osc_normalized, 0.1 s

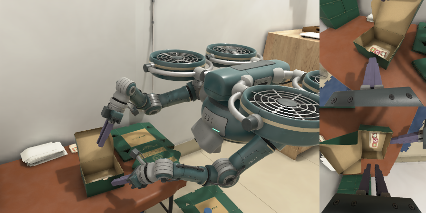R 508 -188 538, 49 3 -87, 9 99 9, 12. L 495 -95 411, 46 -68 -57, -83 -56 0, 0. Camera 756 581 1077, -49 -75 -44, -84 53 3

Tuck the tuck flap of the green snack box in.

[-0.038, -0.099, 0.046, 0.063, 0.032, 0.006, 1.00, 0.000, 0.000, 0.000, 0.000, 0.000, 0.000, 1.00]
